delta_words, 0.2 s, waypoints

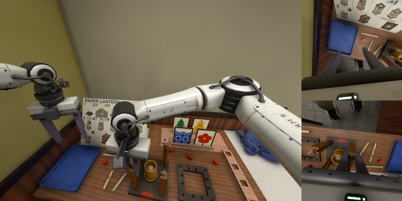R -67 433 220, 0 100 -1, -98 0 18, 22. L -320 347 308, 0 100 0, 96 0 27, 80. Base. Camera 1374, 0 50 87, 100 0 0

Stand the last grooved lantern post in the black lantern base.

R down 3 tipaway 0 close 7 L right 0 B500500500
